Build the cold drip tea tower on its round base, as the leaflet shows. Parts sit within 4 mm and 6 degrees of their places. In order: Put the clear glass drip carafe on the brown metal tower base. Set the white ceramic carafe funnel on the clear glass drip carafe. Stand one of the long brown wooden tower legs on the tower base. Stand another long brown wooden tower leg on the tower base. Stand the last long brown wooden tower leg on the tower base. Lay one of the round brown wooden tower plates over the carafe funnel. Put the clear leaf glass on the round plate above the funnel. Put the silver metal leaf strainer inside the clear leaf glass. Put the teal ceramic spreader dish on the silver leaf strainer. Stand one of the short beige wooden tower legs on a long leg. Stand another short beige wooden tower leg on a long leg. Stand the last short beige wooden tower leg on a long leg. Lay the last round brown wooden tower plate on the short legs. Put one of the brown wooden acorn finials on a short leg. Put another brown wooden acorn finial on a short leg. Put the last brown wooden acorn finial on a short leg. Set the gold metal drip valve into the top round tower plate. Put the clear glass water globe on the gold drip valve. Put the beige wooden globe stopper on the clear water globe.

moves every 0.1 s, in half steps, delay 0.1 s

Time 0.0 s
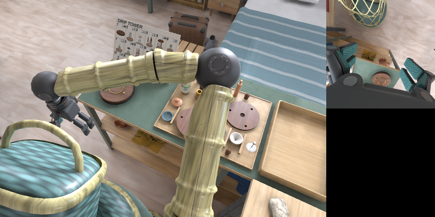C557 R413681351499600500408499540112e533606348

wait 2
R500502500e500494503
Re498488506
Re496484507
Re496482507
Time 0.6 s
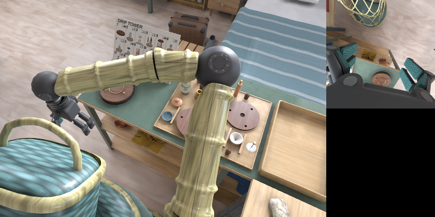C557 R413681351499600500408499540112e532604349

Re495478509
Re497478510
R500498500e496480507
R500498500e498484506
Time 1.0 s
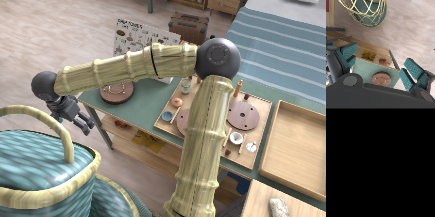C557 R413681351499600500408499540112e532600350

Re499490504
hold
hold
hold
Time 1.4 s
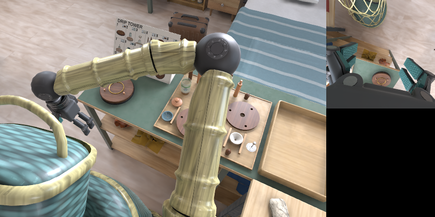C557 R413681351499600500408499540112e531598351

hold
B500500503
B501500513
B503500528
R497500500 B505500544
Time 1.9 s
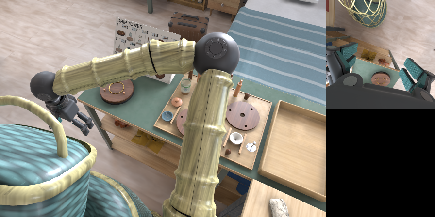C557 R411681350499600500407499537112e527598355

R496500502 B507500557
B507500564
R498500499 B507500567
B508500565
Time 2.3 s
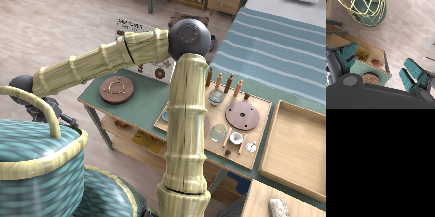C557 R393681345499600500402499520112e505598371

B507500558
B505500548
B504500534
R501498498 B502500517
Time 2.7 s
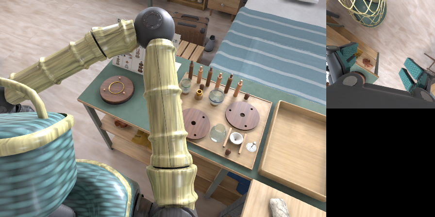C557 R378681337499600500400499504112e487598381

hold
hold
R503500500
R500500500
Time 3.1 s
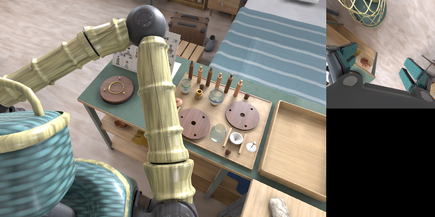C557 R377681336499600500400499502112e486598381

hold
hold
R504500501
R512500502500504500500
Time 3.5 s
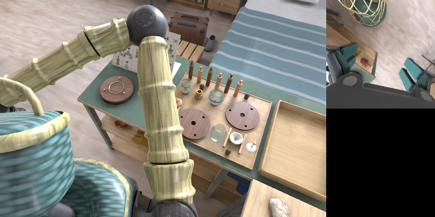C557 R377681336499600500400499502112e487598382

R527502505500510500500
R548508509500514500500
R571512515500520500500
R590514521500526500500
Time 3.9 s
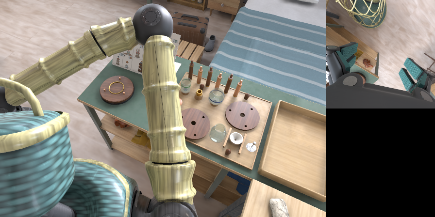C557 R383682338499600500400499509112e492597382

R600516521500530500500
R604520519500532500500
R603520521500532497500
R603518524500530497500
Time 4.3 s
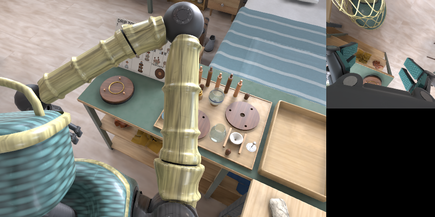C557 R407686343498600500406498534112e520596380

R603518524501530498500
R604520522500532500497
R604520522498532499500
R604518522500532497500
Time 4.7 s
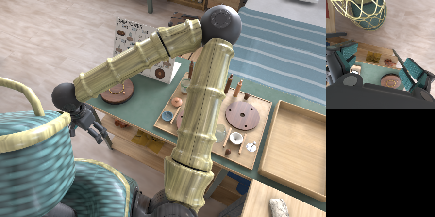C557 R430691348498600500417499555109e546597374

R603518521500530497500
R601518523501530498500e612524451
R603518524501532498500e612530445
R604518522500532497500
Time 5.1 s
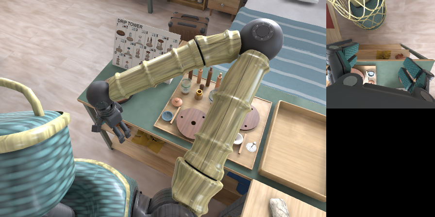C557 R454695353499600500432499574109e572603363

R603518524500532497500
R601520523500532497500
R601520523501532498500
R603518524501530498497e596550414
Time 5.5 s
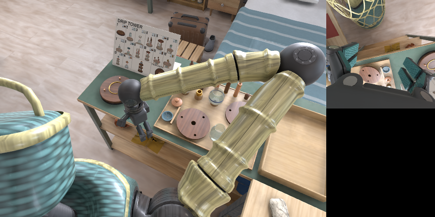C557 R474699358499600500450500586109e590608351

R603516524500530497500e590554411
R603518524500532497500
R603518524501532498500
R603518524500532497500
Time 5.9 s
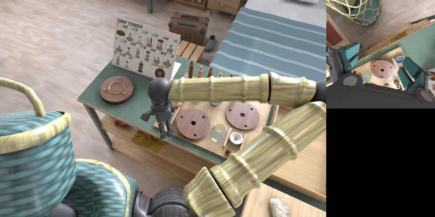C557 R500704363499600500475500597106e615624325

R604518525501532496500
R603520527501530496500
R603522527501532498500
R603522524501532498500
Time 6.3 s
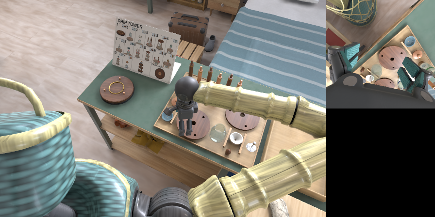C557 R523708368499600500499500600106e626636304

R603522524500530497500
R602524525500530497500
R599530526500532497500
R596534523500530497500
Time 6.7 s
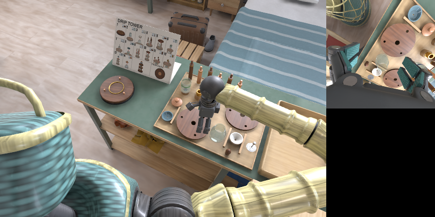C557 R545714373499600500522501597106e631648287

R587538521501526496500
R570542517500520497500
R541546514501512498500
R515546507
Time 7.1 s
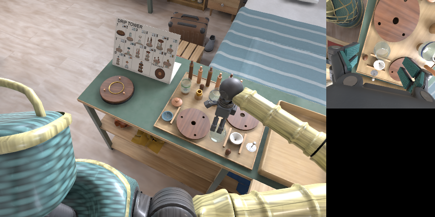C557 R563724377499600499539501592106e633654280

R503538503
R499526502
R500516500
R500508500
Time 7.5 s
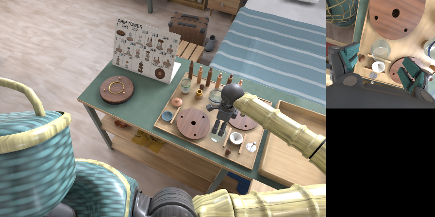C557 R564731377500600500540500592106e633654281

hold
hold
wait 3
R497498500
hold
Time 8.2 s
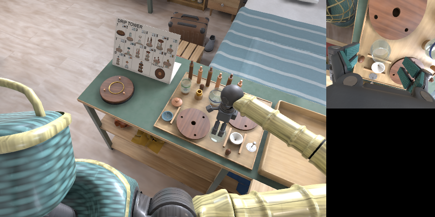C557 R564732377500600500540500592106e633654281

R497500500
hold
hold
R500506500
